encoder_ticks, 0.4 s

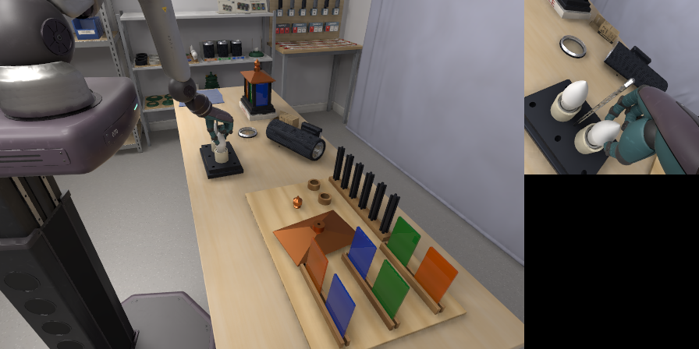R joints -71 62 -6 110 30 -30 3, 296 410 119, 1 3 -100, 81 59 3, 12, tips 6 29 124, 20 66 125, 7 45 70, -10 42 61, -22 41 56. Torso joints 841. Base. Camera 367 -487 578, 7 82 -56, 100 -8 1
1244,2757,1981,3303,2390,1710,2080,12,6,29,124,20,66,125,7,45,70,-10,42,61,-22,41,56,841,0,0,2048

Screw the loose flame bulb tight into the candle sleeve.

1243,2758,1980,3303,2393,1711,2080,20,14,21,125,15,73,125,7,45,69,-10,42,61,-21,41,55,841,0,0,2048
